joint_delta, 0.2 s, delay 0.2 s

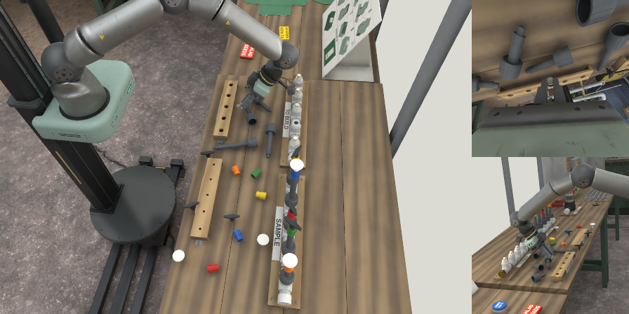R joints -25 63 -24 68 18 88 5, 554 111 60, -56 -13 -82, -3 -98 17, 11. Torso joints 536. Camera 700 -746 959, -13 57 -81, 99 15 -5

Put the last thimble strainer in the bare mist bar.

R477380476606489353476489
